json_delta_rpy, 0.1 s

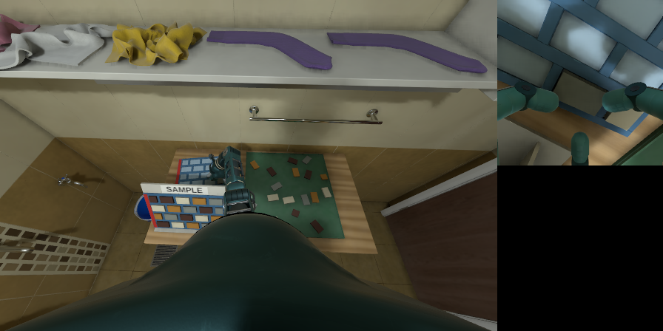R 534 148 39, 1 0 -100, 7 -100 0, 47, tips 0 -32 137, 28 16 137, -27 16 136. Base. Head 0 57. Camera 100 1 863, 54 0 -84, 0 -100 0

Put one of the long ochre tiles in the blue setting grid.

{"arm": {"position": {"x": -7.1, "y": -18.7, "z": 2.9}, "rotation": {"roll": 0.0, "pitch": 0.2, "yaw": -1.7}}}
